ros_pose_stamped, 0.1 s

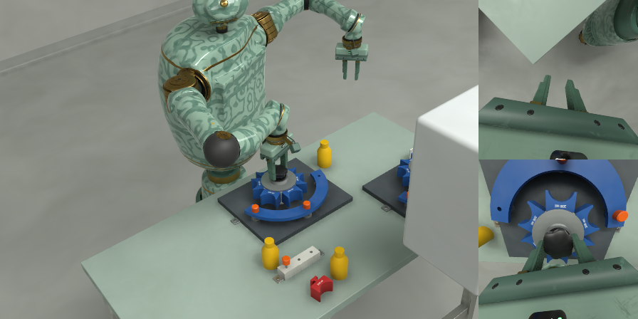R 314 -147 93, -1 0 -100, -15 -99 0, 51. L 336 404 150, 0 -1 -100, -97 -24 0, 30. Base. Camera 1030 -1440 1244, -44 67 -59, 86 50 -8
right_pose: {position: {x: 0.3138, y: -0.1468, z: 0.0935}, orientation: {x: -0.997, y: 0.075, z: 0.003, w: 0.002}}
right_gripper: {position: 0.0510}
left_pose: {position: {x: 0.3356, y: 0.4042, z: 0.1501}, orientation: {x: 0.787, y: -0.617, z: 0.005, w: 0.005}}
left_gripper: {position: 0.0303}
base: {forward: 0.0000, left: 0.0000, turn_left: 0.000}

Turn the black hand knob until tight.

right_pose: {position: {x: 0.3139, y: -0.1477, z: 0.0931}, orientation: {x: -0.997, y: 0.075, z: 0.003, w: 0.002}}
right_gripper: {position: 0.0630}
left_pose: {position: {x: 0.3356, y: 0.4041, z: 0.1501}, orientation: {x: 0.787, y: -0.617, z: 0.005, w: 0.005}}
base: {forward: 0.0001, left: 0.0000, turn_left: 0.000}
